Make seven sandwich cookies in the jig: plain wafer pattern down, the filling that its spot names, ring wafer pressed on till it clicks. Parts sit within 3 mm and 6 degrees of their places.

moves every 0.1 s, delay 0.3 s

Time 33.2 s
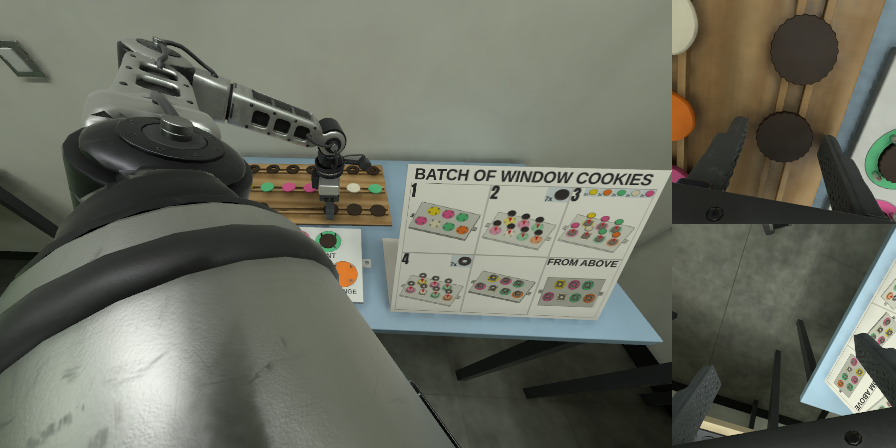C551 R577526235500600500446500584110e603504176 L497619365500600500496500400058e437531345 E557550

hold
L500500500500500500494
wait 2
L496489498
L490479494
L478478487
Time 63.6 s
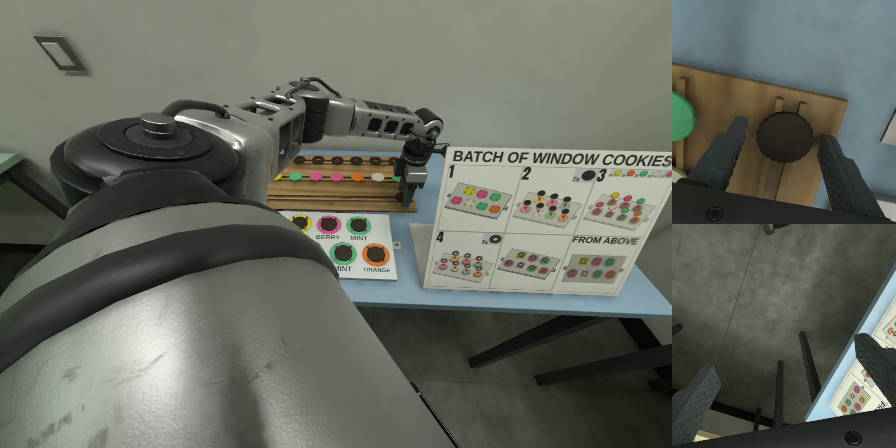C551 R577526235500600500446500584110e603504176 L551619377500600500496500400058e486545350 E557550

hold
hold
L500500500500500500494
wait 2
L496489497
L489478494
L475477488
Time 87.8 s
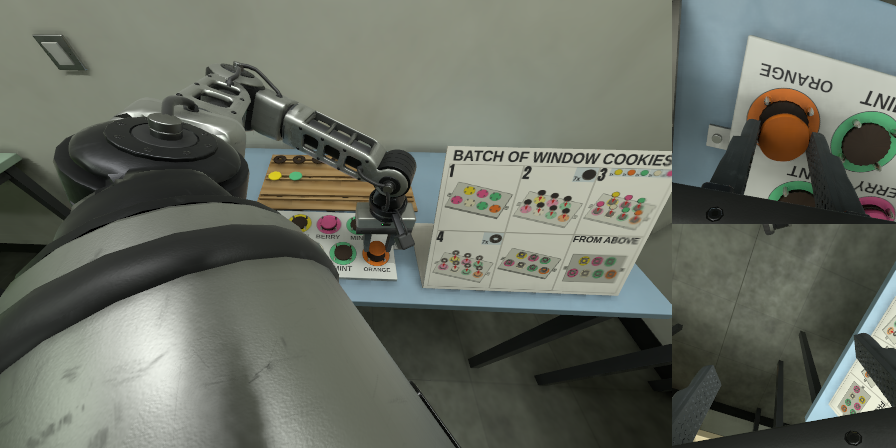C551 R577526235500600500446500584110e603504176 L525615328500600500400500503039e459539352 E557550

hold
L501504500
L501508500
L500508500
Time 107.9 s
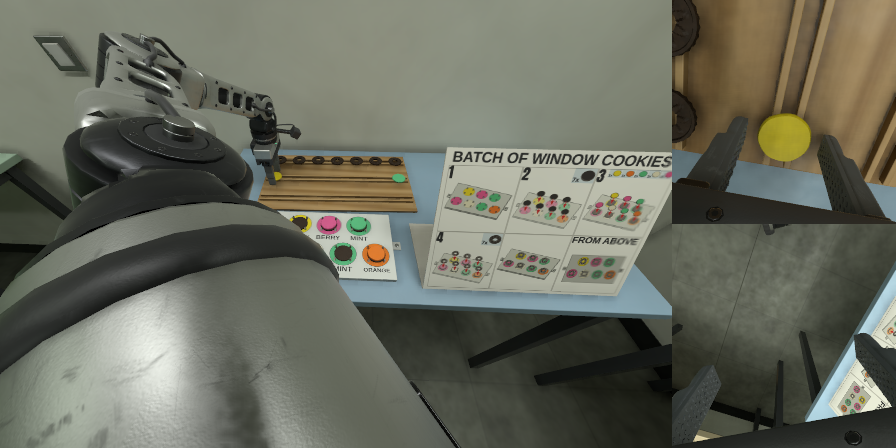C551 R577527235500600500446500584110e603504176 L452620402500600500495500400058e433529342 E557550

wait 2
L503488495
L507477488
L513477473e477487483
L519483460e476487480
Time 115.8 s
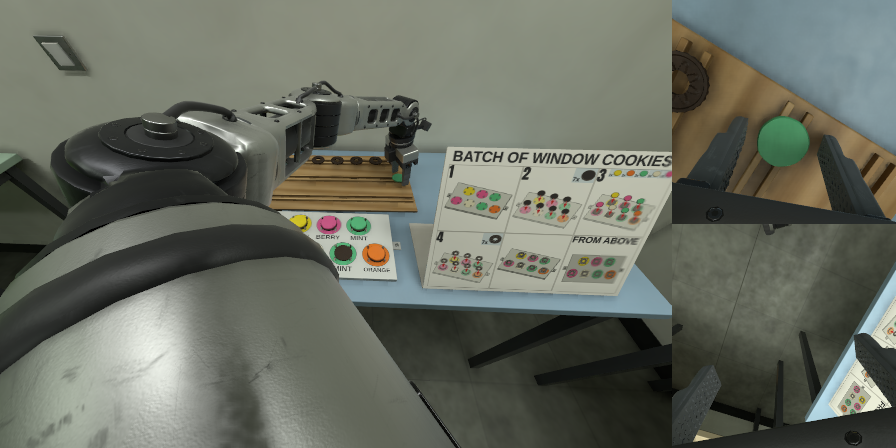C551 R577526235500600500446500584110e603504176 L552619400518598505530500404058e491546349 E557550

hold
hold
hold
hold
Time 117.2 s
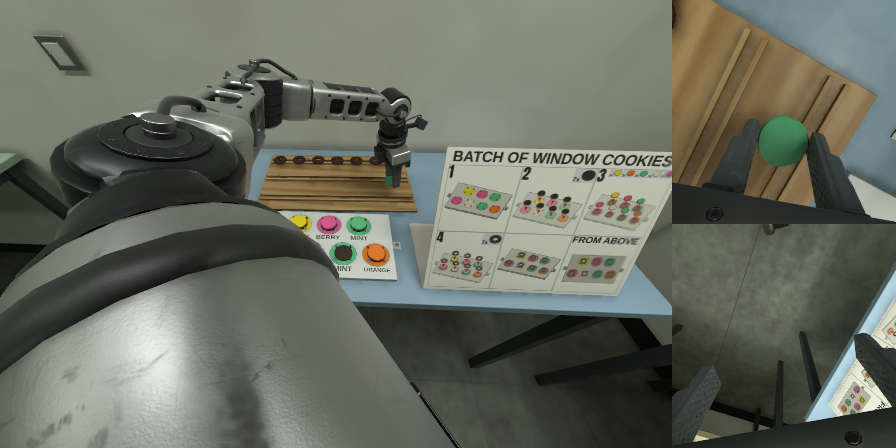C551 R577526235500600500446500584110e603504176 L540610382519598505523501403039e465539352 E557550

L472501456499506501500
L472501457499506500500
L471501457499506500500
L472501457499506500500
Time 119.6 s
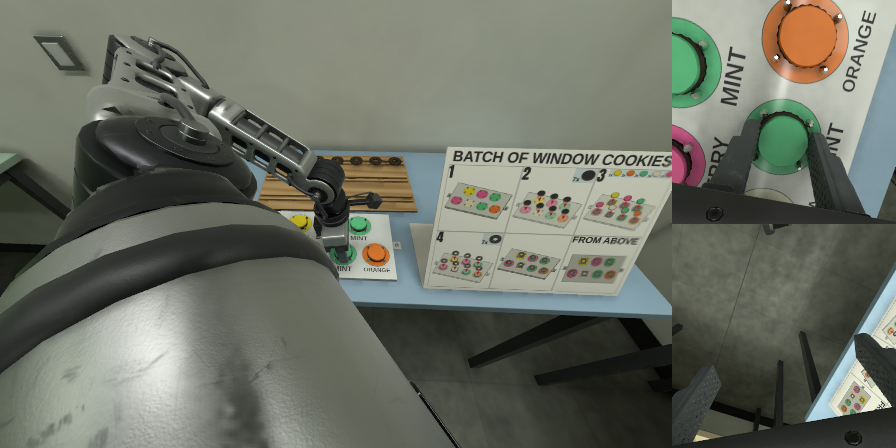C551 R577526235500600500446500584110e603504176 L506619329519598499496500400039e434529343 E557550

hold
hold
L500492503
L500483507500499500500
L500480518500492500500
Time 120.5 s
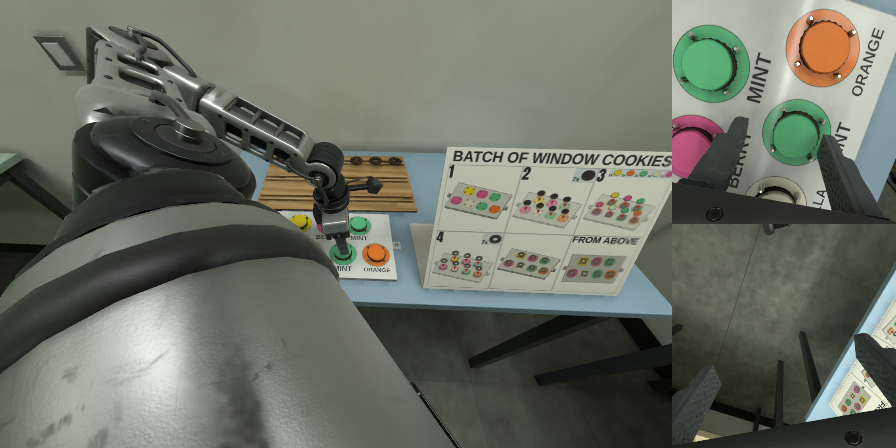C551 R577526235500600500446500584110e603504176 L506612335519598500504500400057e432527342 E557550

L498500543501482500500
L499500543501482500500
L499500542500481500500
L498500542500481500500
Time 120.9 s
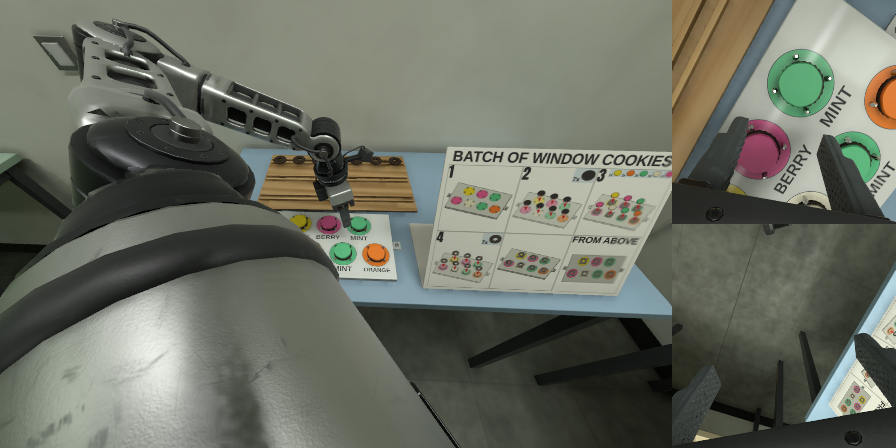C551 R577526235500600500446500584110e603504176 L505610353518598505532499405057e430525341 E557550

L498500543501482500500
L499500543501482500500
L498500542500481500500
L498500542500481500500
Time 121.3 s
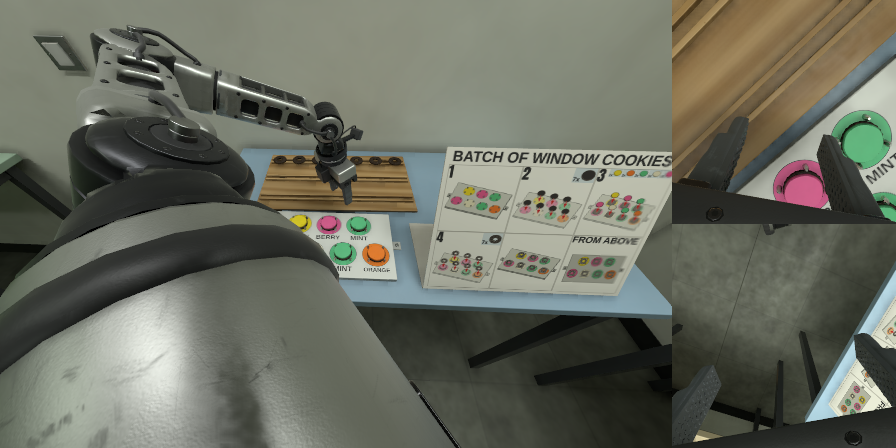C551 R577526235500600500446500584110e603504176 L505610372516598510557499418057e433527342 E557550

L498500542501482500500
L498500542501482500500e520506509
L498499542501481500500e524505511
L498500542501481501500
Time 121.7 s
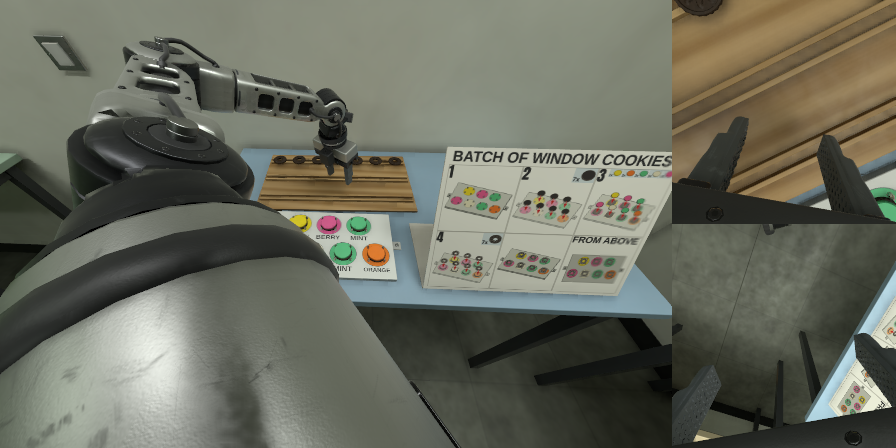C551 R577526235500600500446500584110e603504176 L504610390512598514578499438057e439531346 E557550

L498501542501482501500
L498502540500482500500
L498503536500482500500
L499506527501481500500
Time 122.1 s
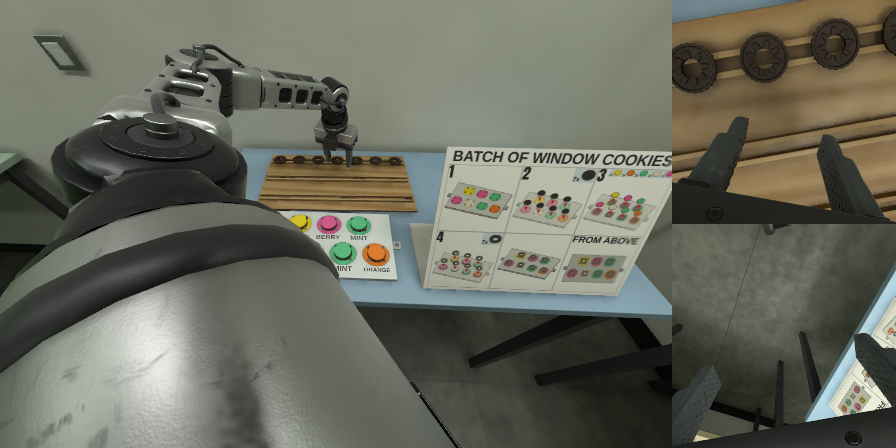C551 R577526235500600500446500584110e603504176 L503610409507598517593500462057e449534350 E557550

L499508517501483500500
L499506508501490500500
hold
hold
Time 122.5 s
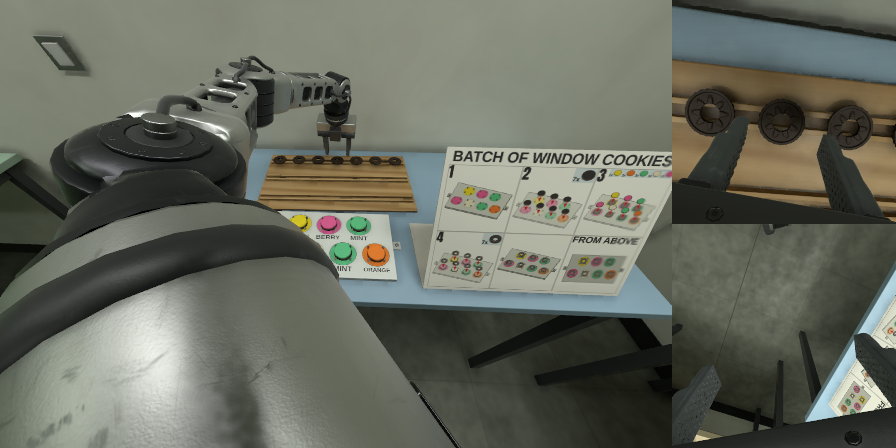C551 R577526235500600500446500584110e603504176 L502612423502598518599499490057e464539352 E557550

hold
L500507500500498501500
L499513500500497501500
L500513500500497500500
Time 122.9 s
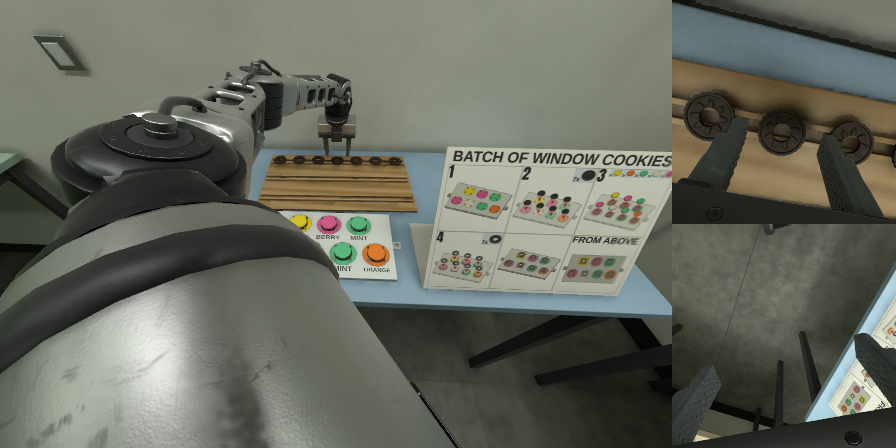C551 R577526235500600500446500584110e603504176 L502613424501598519600499495057e468540352 E557550

L500509500500497500500
L500506500
L500504500
hold
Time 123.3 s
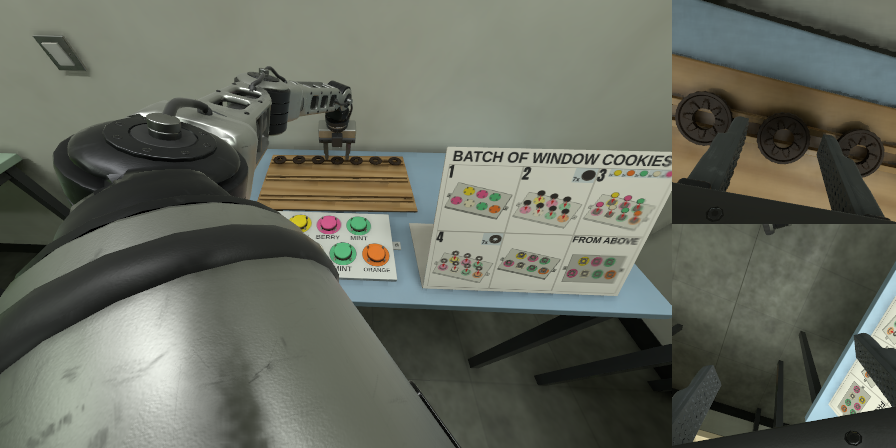C551 R577526235500600500446500584110e603504176 L502617424500598519600500500057e470542352 E557550

hold
L499500500500500500481
hold
hold
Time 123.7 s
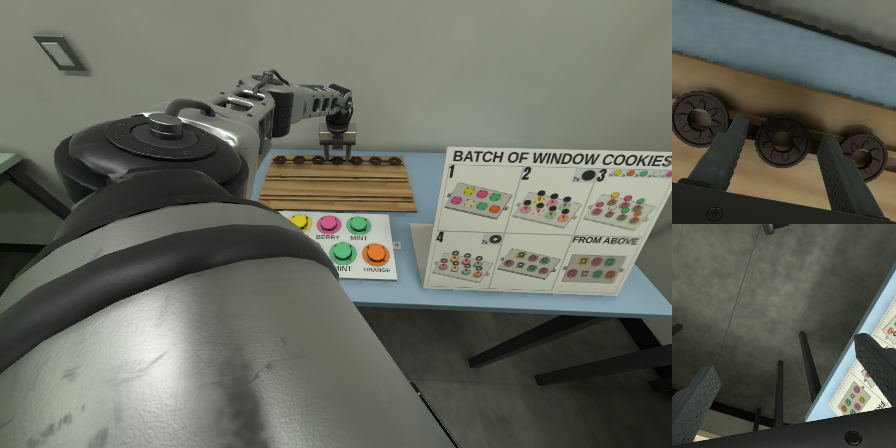C551 R577526235500600500446500584110e603504176 L502619424500598519600500500057e471543352 E557550

hold
hold
L500500500500500500496
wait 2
L501488494
L501478486500501500500
L500479473
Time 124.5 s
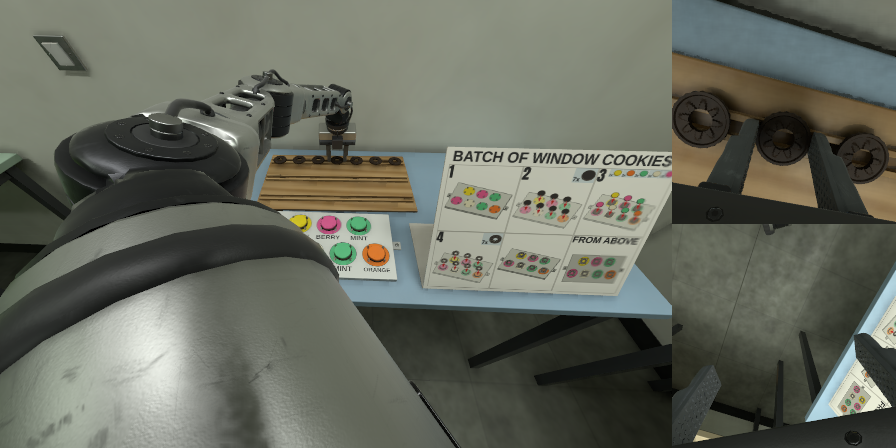C551 R577526235500600500446500584110e603504176 L502619424500598519600500500042e471543352 E557550

L501486461
L502492452
L502496447
L502499444499501500500
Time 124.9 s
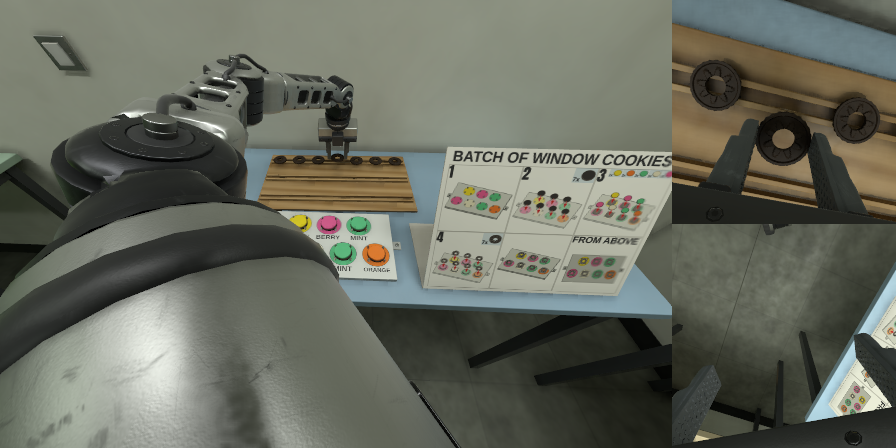C551 R577526235500600500446500584110e603504176 L502611415500598520600500500042e460538352 E557550

L502501443
L502502443499501500500
L503501444
L503501444499501500500
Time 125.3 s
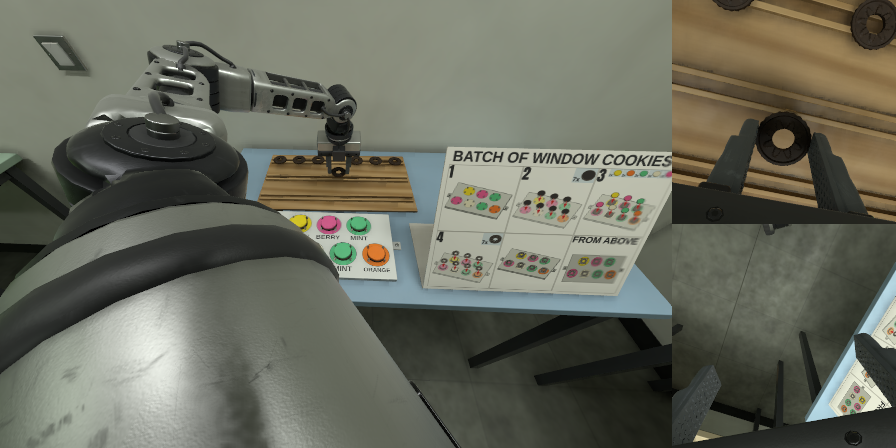C551 R577526235500600500446500584110e603504176 L503609392500598520600500499042e445533348 E557550

L502501444
L502500444
L502500444
L502502445499501500500
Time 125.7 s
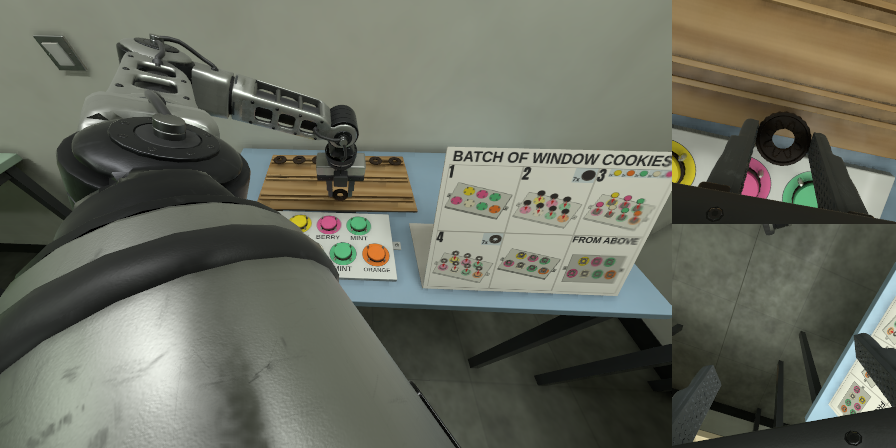C551 R577526235500600500446500584110e603504176 L504610367501598520600500497042e438530345 E557550

L502503446
L502506454500501500500
L501510467
L501510481
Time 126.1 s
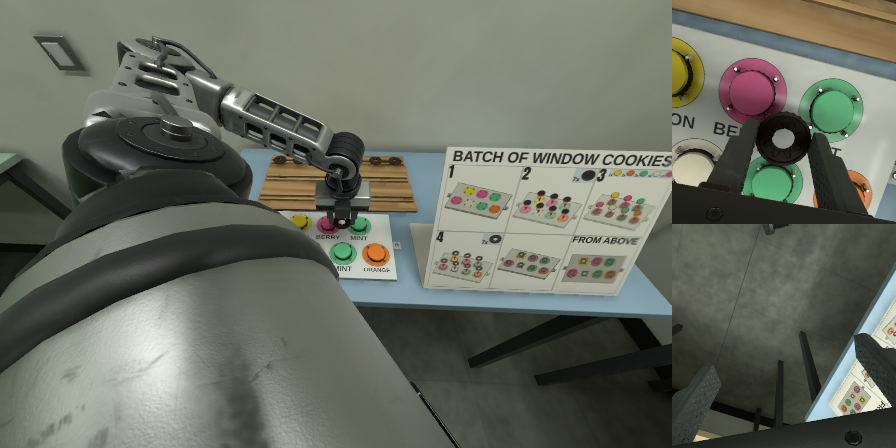C551 R577526235500600500446500584110e603504176 L505610343501598519600500497042e437530345 E557550

hold
L500501499
hold
hold
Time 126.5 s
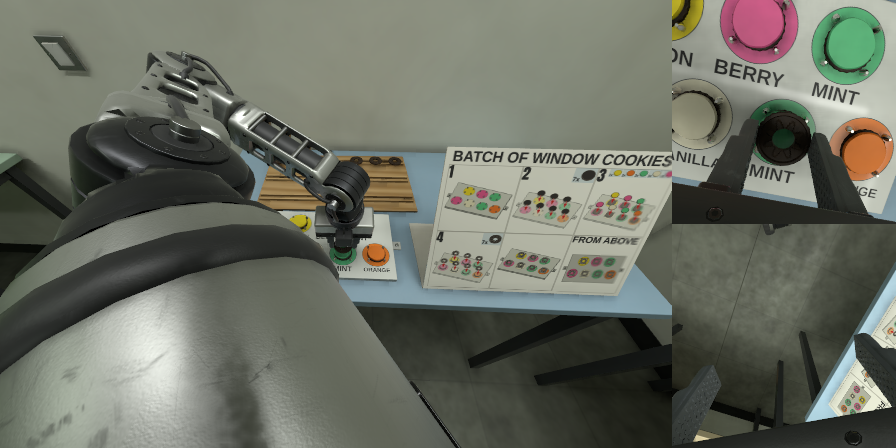C551 R577526235500600500446500584110e603504176 L505613330501598519600500496042e442535347 E557550

L500501500
L500503498
L500505498
L500505499
L500505499
L500506500
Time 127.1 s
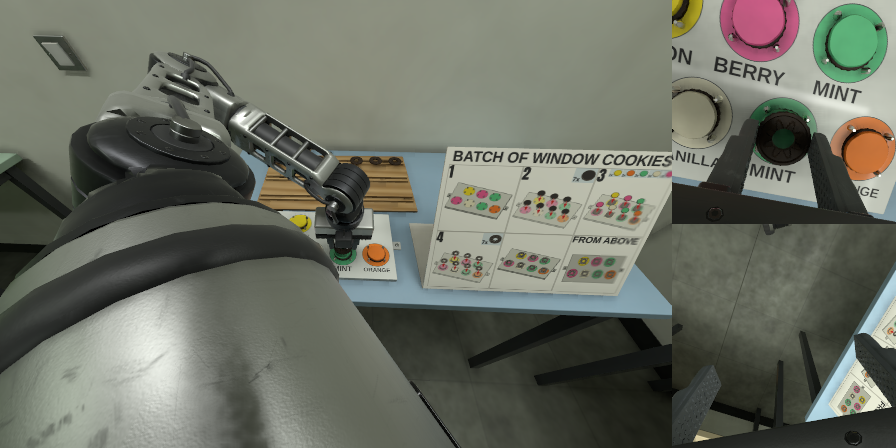C551 R577526235500600500446500584110e603504176 L505614330501598519600500496042e443535347 E557550

L500506500
L499505500
L500503500e503497502
L500503500e503497502
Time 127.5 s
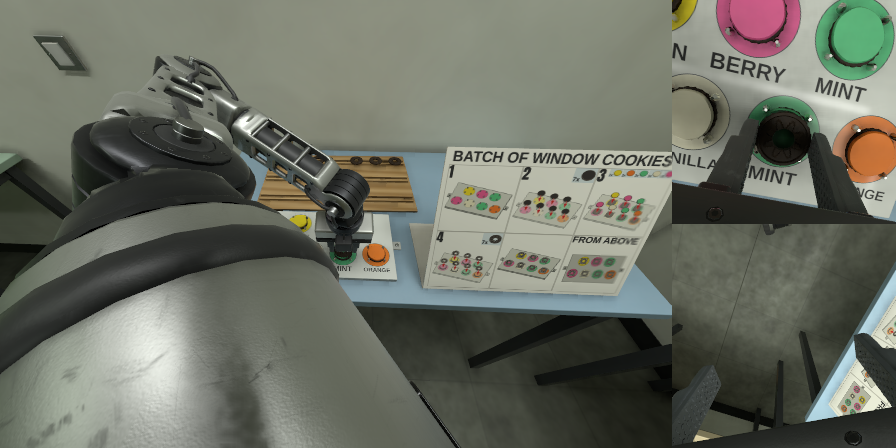C551 R577526235500600500446500584110e603504176 L505617330501598519600500496042e443536347 E557550

L500503500e501500501
hold
hold
hold
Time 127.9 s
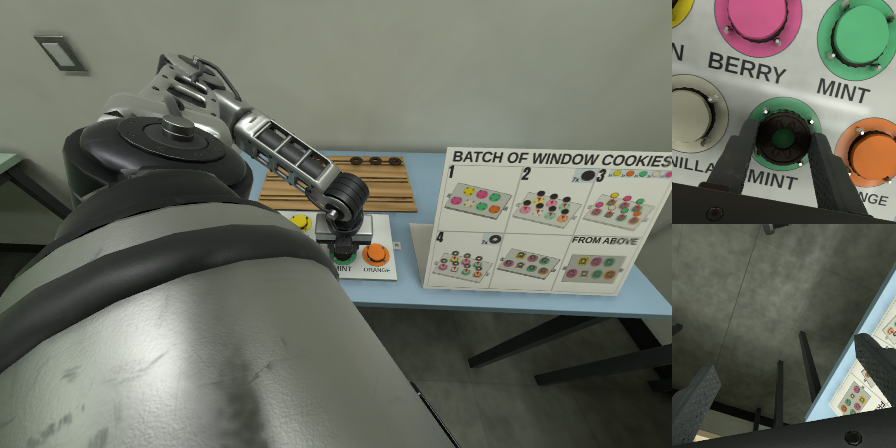C551 R577526235500600500446500584110e603504176 L505618330501598519600500496042e444536348 E557550

hold
L500500500
L500497500
L500496501
hold
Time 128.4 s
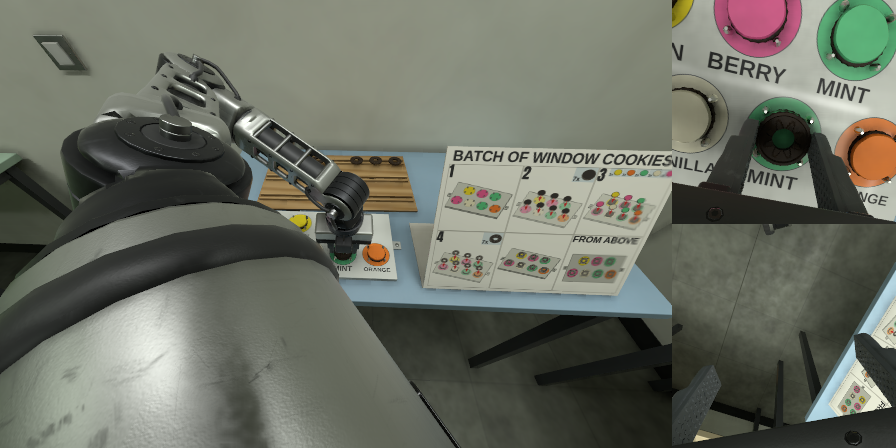C551 R577526235500600500446500584110e603504176 L505617330501598520600500496042e444536348 E557550

hold
L500500500
hold
L500502499
L500504499
hold
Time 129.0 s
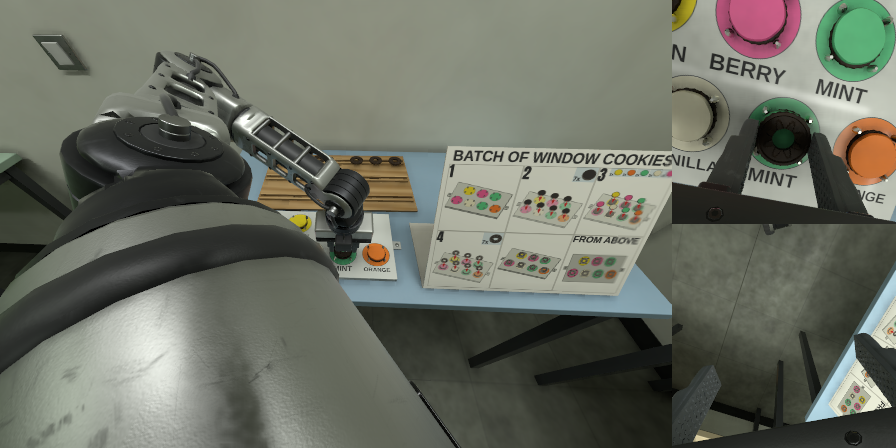C551 R577526235500600500446500584110e603504176 L505616330501598519600500496042e444535348 E557550

hold
L500501500
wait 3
L500501500500500500516
hold
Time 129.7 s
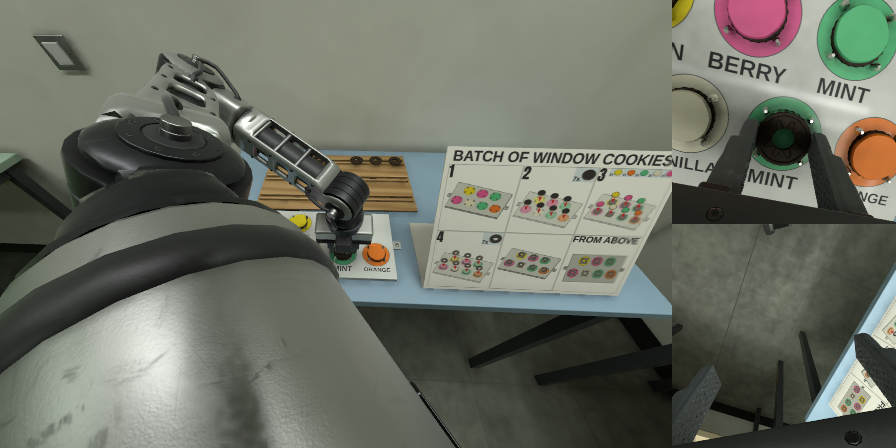C551 R577526235500600500446500584110e603504176 L505617330501598519600500496042e444536348 E557550

hold
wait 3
L499489505500500500494
L497480513
L494481528
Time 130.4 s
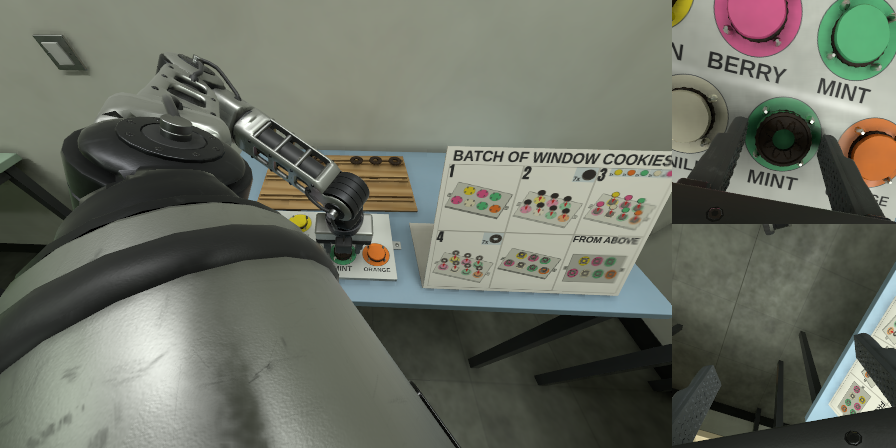C551 R577526235500600500446500584110e603504176 L505618330501598519600500496058e444536348 E557550

L491487542
L491493549
L490498550
L490500550
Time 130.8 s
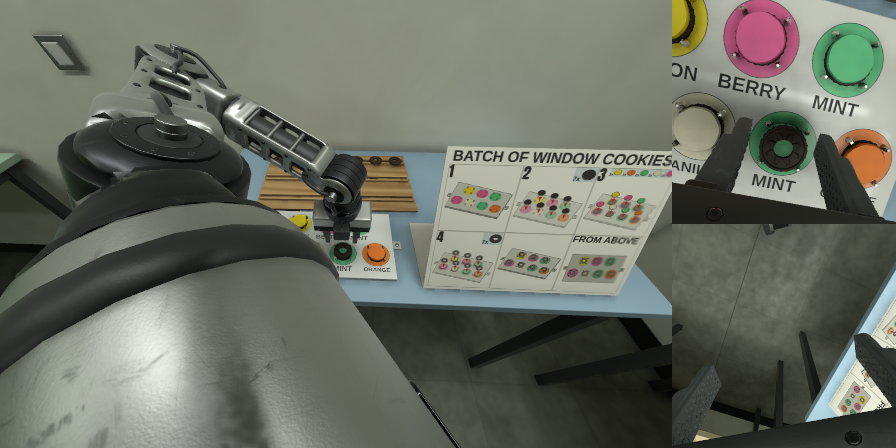C551 R577526235500600500446500584110e603504176 L504611336501598519600500496052e439532346 E557550

L490499551
L489499551
L490500550
L490501550
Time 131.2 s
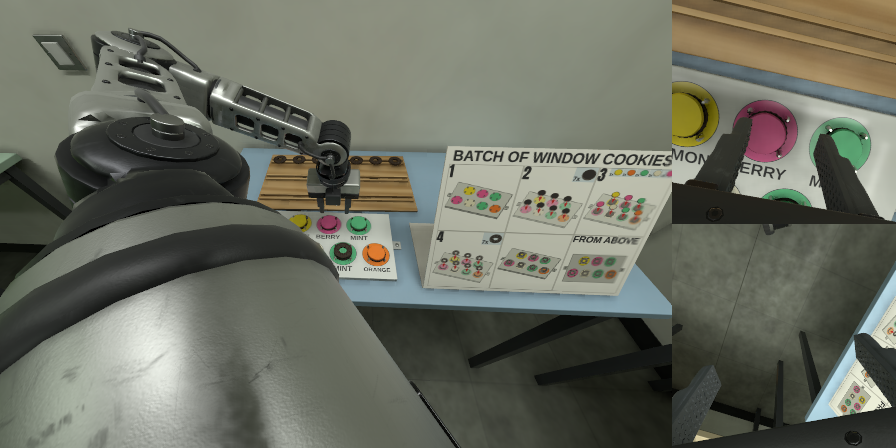C551 R577526235500600500446500584110e603504176 L499610358501598519600500496052e432528342 E557550

L490500550
L489499550
L490500550
L490500551
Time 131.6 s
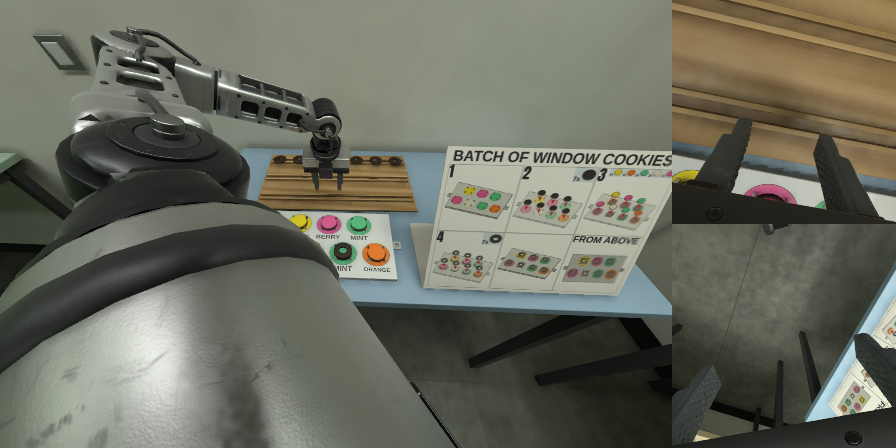C551 R577526235500600500446500584110e603504176 L495610380501598519600500496052e433528343 E557550

L490500550
L490501549
L490503546e532509511
L492507536
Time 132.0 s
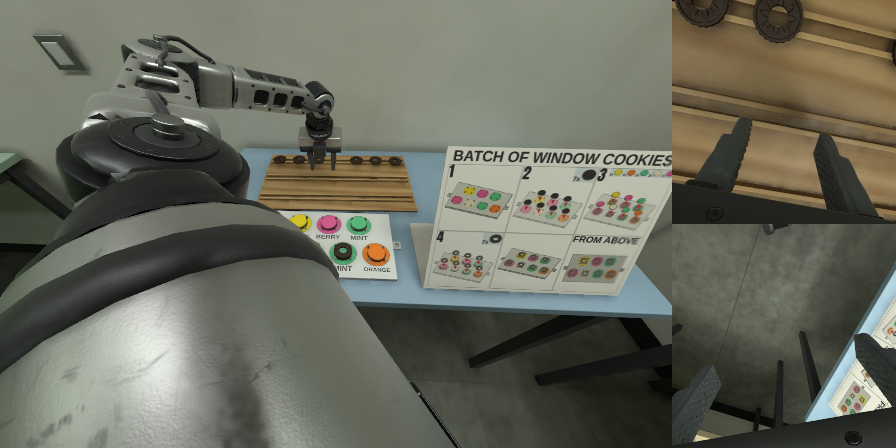C551 R577526235500600500446500584110e603504176 L490610403501598519600500496052e440531346 E557550

L495508525
L498506512
L500502504
hold
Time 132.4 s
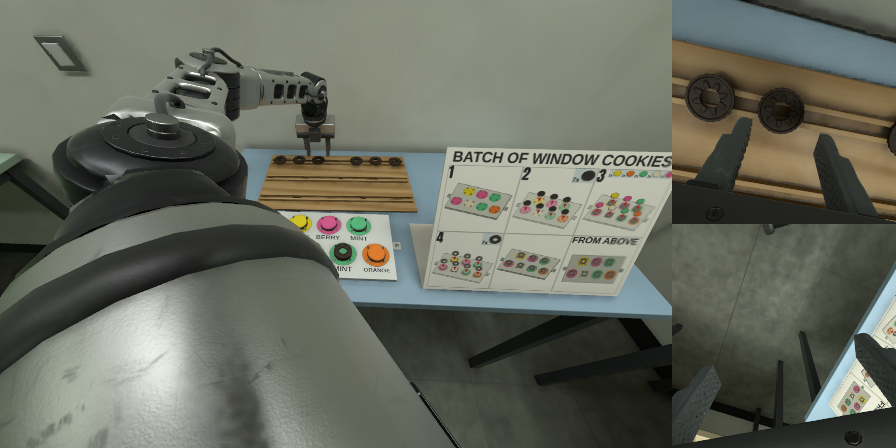C551 R577527235500600500446500584110e603504176 L486611422501598519600499496052e453536351 E557550

hold
L499507500500502500500
L499513500500503500500
L500513499500503500500
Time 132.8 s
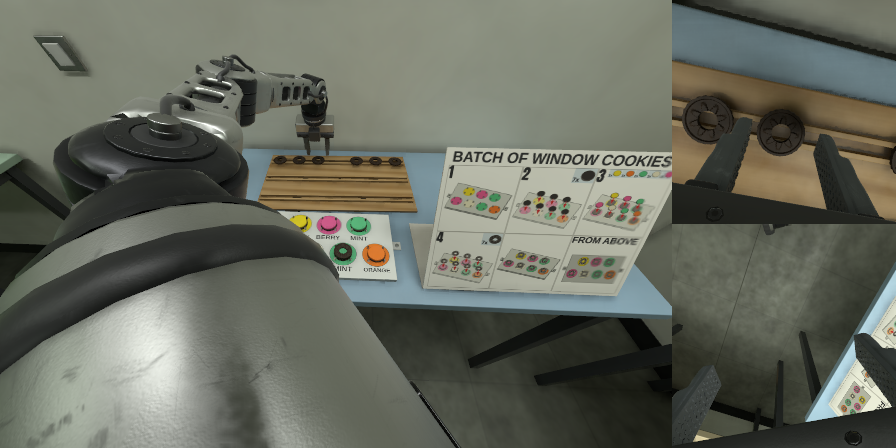C551 R577527235500600500446500584110e603504176 L486613425501598519600500496052e457538351 E557550

L500509500
L500506500500501500500
L500504500
hold
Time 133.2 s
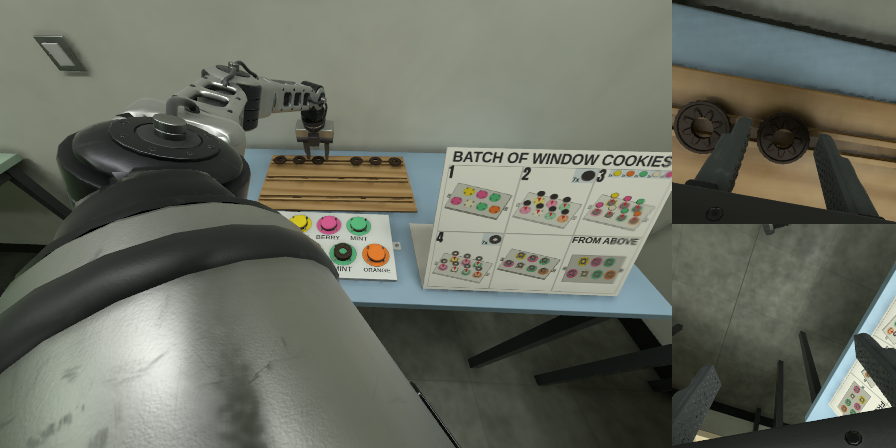C551 R577527235500600500446500584110e603504176 L486618425502598519600500492052e458540351 E557550

hold
L500500500500500500486
hold
hold
